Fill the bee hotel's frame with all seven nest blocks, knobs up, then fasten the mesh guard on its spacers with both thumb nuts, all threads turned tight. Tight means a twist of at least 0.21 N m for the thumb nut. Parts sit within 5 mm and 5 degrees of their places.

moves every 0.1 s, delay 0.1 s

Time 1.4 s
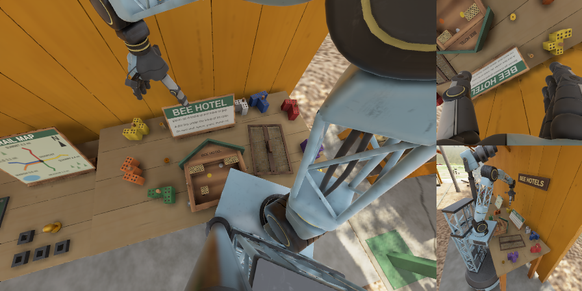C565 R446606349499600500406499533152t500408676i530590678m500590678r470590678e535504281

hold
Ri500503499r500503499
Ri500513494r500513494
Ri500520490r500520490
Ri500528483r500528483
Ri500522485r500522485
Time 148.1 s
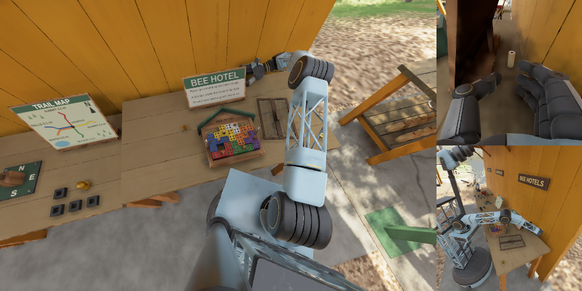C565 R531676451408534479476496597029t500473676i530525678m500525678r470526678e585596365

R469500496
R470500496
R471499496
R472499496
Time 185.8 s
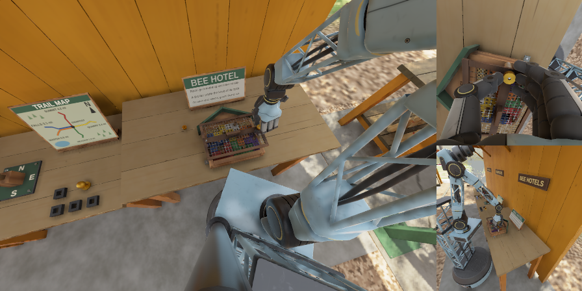C565 R551653347501600496538496408023t500476676i530517677m500522679r470518677e555499271

R501498499500479500500t500499500i500502500m500501500r500502500
R501498499500464500500m500501500
R500498500500457500500t500497500i500504500m500504500r500504500
R499499500500455500500t500493500i500509501m500507500r500509501
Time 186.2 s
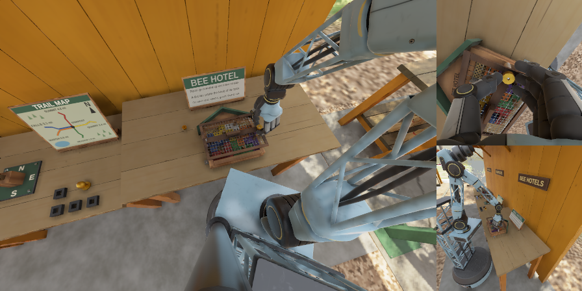C565 R552652347503600497572496431027t500473676i530519677m500524679r470520677e556499270

R500499499500456500500t500491499i500510501r500510501
R501498500500457500500t500494500i500508501
R500498500500458500500t500498500
R500498500500459500500i500503500r500502500
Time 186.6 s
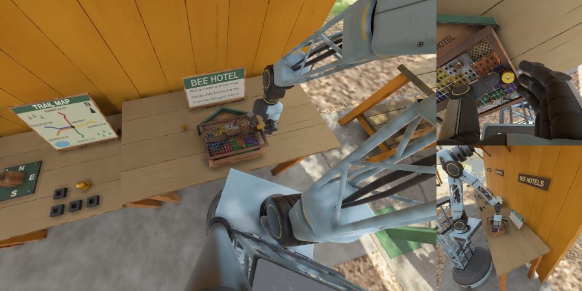C565 R552652347505600499598495481040t500467676i530528678m500530679r470529678e556499269

R500499500500459500500
R500499500500460500500i500501500r500501500
R500500500500460500500
R500500500500461500500
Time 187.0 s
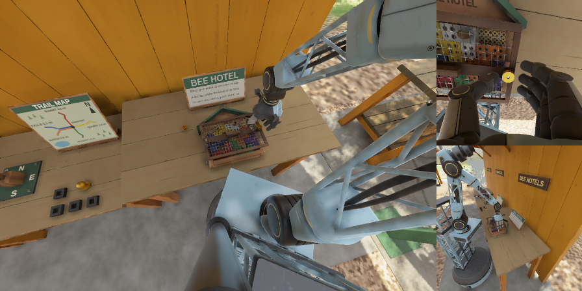C565 R552651347505600503592495540040t500467676i530530678m500530679r470530678e557498267

R500500500500461501500
R500500500500462501500
R501500500500462500500
R500499500500462500500
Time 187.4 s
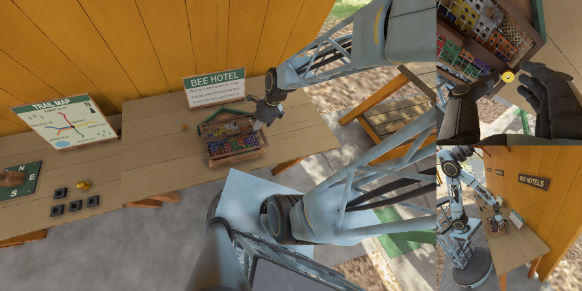C565 R551651347502600505555495583040t500467676i530530678m500530679r470530678e557498265

R500499500500463500500
R500500500500463500500
R500500500500463500500
R500500500500463500500
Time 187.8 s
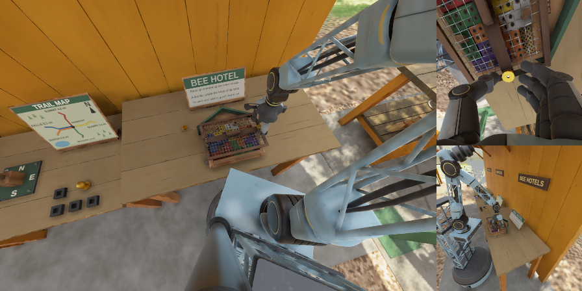C565 R551651347499600506496494600040t500467676i530530678m500530679r470530678e558498264

R501500500500463500500
R500500500500463500500
R500500500500463500500
R500500500500463500500
